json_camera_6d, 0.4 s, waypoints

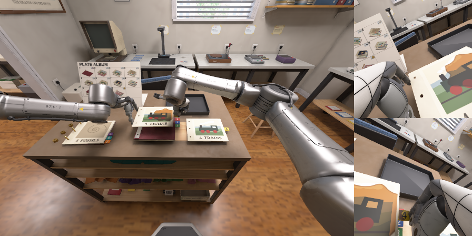R 12 -14 662, -5 74 67, 42 -59 69, 0, tips 22 48 87, 18 52 134, 7 47 80, -11 44 72. L -232 -14 662, 22 72 66, 5 67 -74, 62, tips 10 4 134, 14 -103 136, 7 -47 74, -11 -44 66. Base. Head 0 42. Camera 516, 0 -74 -67
{"right": {"position": [0.012, -0.014, 0.662], "rotation": [-0.908, -0.310, 0.282, 0.416, -0.595, 0.688], "gripper": 0.000, "thumb": [0.022, 0.048, 0.087], "index": [0.018, 0.052, 0.134], "middle": [0.007, 0.047, 0.080], "ring": [-0.011, 0.044, 0.072]}, "left": {"position": [-0.232, -0.014, 0.662], "rotation": [0.975, -0.194, -0.112, 0.048, 0.669, -0.742], "gripper": 0.062, "thumb": [0.010, 0.004, 0.134], "index": [0.014, -0.103, 0.136], "middle": [0.007, -0.047, 0.074], "ring": [-0.011, -0.044, 0.066]}, "base": [0.000, 0.000, 0.000], "head": [0.001, 0.732]}

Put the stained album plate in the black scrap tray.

{"right": {"position": [0.007, -0.014, 0.660], "rotation": [-0.911, -0.309, 0.275, 0.410, -0.595, 0.691], "gripper": 0.000, "thumb": [0.022, 0.048, 0.087], "index": [0.020, 0.040, 0.130], "middle": [0.006, 0.047, 0.080], "ring": [-0.011, 0.043, 0.072]}, "left": {"position": [-0.226, -0.015, 0.661], "rotation": [0.973, -0.198, -0.118, 0.047, 0.670, -0.740], "gripper": 0.048, "thumb": [0.010, -0.001, 0.135], "index": [0.017, -0.101, 0.136], "middle": [0.006, -0.047, 0.074], "ring": [-0.011, -0.044, 0.066]}, "base": [0.013, -0.072, -0.001], "head": [0.003, 0.733]}
